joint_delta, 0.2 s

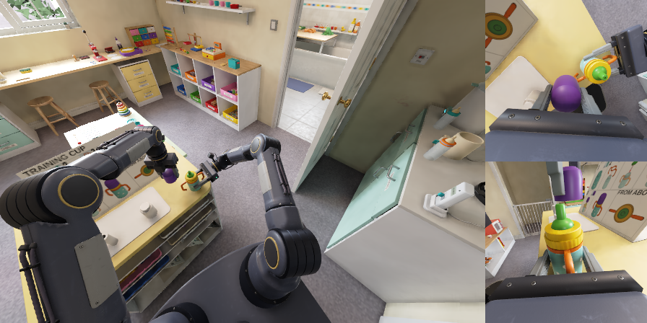R joints 21 75 11 62 43 75 47, 567 -74 46, -7 98 -20, 100 7 0, 58. L joints -24 57 -3 62 -18 70 2, 575 6 152, 0 0 -100, -47 -88 0, 53. Torso joints 500. Base. Camera 41 -42 731, 56 -35 -75, -53 -85 0

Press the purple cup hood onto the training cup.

R500499499501499498499490 L455535506443508535538491 B500500500
